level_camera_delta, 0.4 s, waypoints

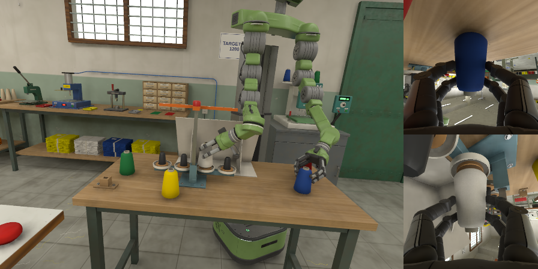R 41 314 916, -66 61 44, -56 0 -83, 50, tips 18 -32 146, 18 33 146, -18 30 146, -18 -29 146. L 468 376 846, -61 58 -53, 66 0 -75, 50, tips 18 32 146, 18 -34 146, -18 -30 146, -18 29 147. Base. Camera 452, 1 25 97, 100 -6 0

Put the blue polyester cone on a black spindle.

R500504500500500500485t500518495i501474492m501475492r501523493 L500500500500500500484t500482496i500527492m500526491r500475491 B500500500
